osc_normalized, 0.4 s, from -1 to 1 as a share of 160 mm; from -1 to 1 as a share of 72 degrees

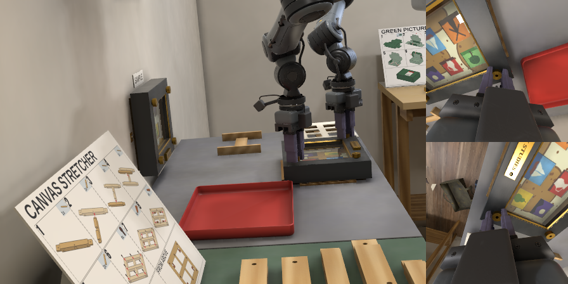R 252 -245 949, 0 0 -100, 82 57 0, 20. L 403 -23 949, 0 0 -100, 55 84 0, 21. Base. Camera 433 1526 1349, 11 -97 -22, -99 -9 -10

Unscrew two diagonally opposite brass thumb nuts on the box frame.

[0.002, -0.001, 0.002, 0.007, 0.002, 0.697, 0.99, 0.000, 0.003, 0.001, -0.002, 0.002, 0.699, 1.00, 0.000, 0.000, 0.000]
